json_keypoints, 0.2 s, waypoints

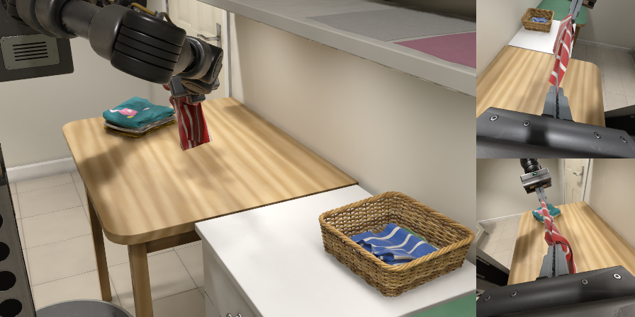R 394 -206 291, 14 88 -45, 99 -10 11, 2. L 395 41 273, 11 -77 -63, -99 -5 -11, 2. Camera -36 -1467 691, 37 83 -40, 91 -42 -2
{"right": {"points": [377.7, -312.1, 345.9, 383.0, -205.4, 290.2, 404.9, -207.5, 292.6]}, "left": {"points": [382.6, 133.2, 349.4, 384.6, 40.7, 272.1, 406.4, 41.8, 274.5]}}

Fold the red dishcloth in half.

{"right": {"points": [377.6, -314.7, 346.3, 384.3, -208.2, 290.5, 404.1, -210.2, 292.7]}, "left": {"points": [382.4, 135.4, 349.2, 385.4, 43.1, 271.9, 405.2, 44.1, 274.1]}}
